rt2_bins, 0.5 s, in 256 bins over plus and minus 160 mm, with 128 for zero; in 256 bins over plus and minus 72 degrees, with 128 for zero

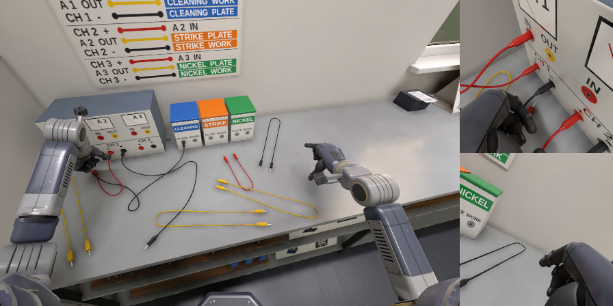R 535 -276 108, 47 15 -87, 88 0 48, 72, tips 15 -12 123, 16 105 124, 6 44 74, -10 40 66, -21 39 60. L 567 471 73, 38 -27 -89, 0 -96 29, 10, tips 18 -29 106, 18 -65 108, 7 -43 74, -10 -40 66, -22 -39 60. Base. Head 0 46. Camera 113 0 582, 70 0 -72, 0 -100 0

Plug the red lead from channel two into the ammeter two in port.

0 128 128 128 128 128 128 66 128 128 128 128 128 128 128 128 128 128 128 128 128 128 128 93 123 134 141 142 69 228 128 128 128 128 128 128 128 128 128 128 128 128 128 128 128 128 128 128 128 128
